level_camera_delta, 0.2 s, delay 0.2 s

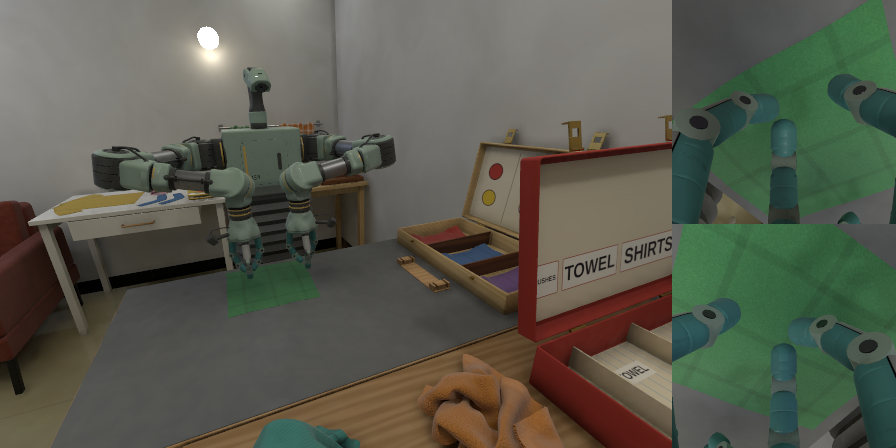R -260 406 777, 2 100 -2, -31 2 95, 26, tips 0 -39 147, 10 6 147, -11 6 147. L -107 405 827, 2 100 -1, 32 -2 -95, 26, tips 0 40 146, 10 -6 147, -10 -6 147. Base. Camera 484, -1 34 94, 100 3 0

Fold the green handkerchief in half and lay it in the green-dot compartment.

R464528532503495503499t500500500i500500500m501500500 L461527539502495503499t500500500i500500500m500500500 B500500500
